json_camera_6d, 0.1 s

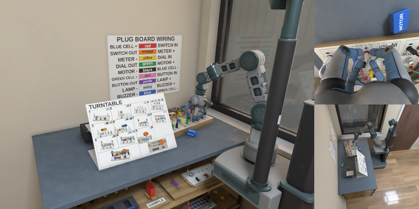R 234 77 1429, -16 89 42, -97 -22 11, 31, tips 0 -25 158, 25 0 158, 0 25 157, -26 0 157. Base. Camera 610, 2 -94 -33
{"arm": {"position": [0.234, 0.077, 1.429], "rotation": [-0.198, 0.393, -0.898, -0.968, -0.225, 0.115], "gripper": 0.031, "thumb": [0.000, -0.025, 0.158], "index": [0.025, 0.000, 0.158], "middle": [0.000, 0.025, 0.157], "ring": [-0.026, 0.000, 0.157]}, "base": [0.000, 0.000, 0.000]}

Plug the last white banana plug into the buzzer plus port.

{"arm": {"position": [0.230, 0.075, 1.432], "rotation": [-0.293, 0.313, -0.903, -0.956, -0.128, 0.266], "gripper": 0.031, "thumb": [0.000, -0.025, 0.158], "index": [0.025, 0.000, 0.158], "middle": [0.000, 0.025, 0.157], "ring": [-0.028, 0.000, 0.159]}, "base": [0.000, 0.000, 0.000]}
